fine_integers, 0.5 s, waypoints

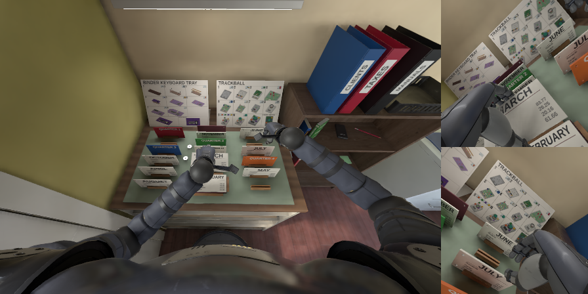R 559 -216 175, 18 0 -98, 98 -2 18, 20, tips 15 30 124, 20 65 126, 4 64 125, -13 65 122, -27 67 109. L 457 45 135, 16 3 -99, -99 3 -16, 89, tips 15 7 124, 21 -97 125, 4 -96 126, -13 -96 122, -28 -93 108. Base. Head 0 54. Camera 124 0 717, 58 0 -81, 0 -100 0
55901,-21643,17457,21473,21118,1890,1982,1515,2951,12436,2048,6450,12562,367,6417,12534,-1277,6507,12153,-2733,6666,10907,45732,4546,13471,-20940,21486,-1310,8869,1468,748,12441,2105,-9678,12547,415,-9565,12556,-1259,-9591,12161,-2757,-9342,10763,0,0,0,13,9493

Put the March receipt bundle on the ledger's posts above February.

55841,-21529,17503,21489,21129,1861,1994,1532,2959,12437,2029,6477,12561,369,6422,12531,-1275,6512,12151,-2737,6669,10905,42021,5133,10890,-21411,22031,-212,8486,1498,435,12503,2102,-9527,12572,414,-9523,12557,-1252,-9482,12174,-2754,-9356,10805,-1,0,-2,16,9492
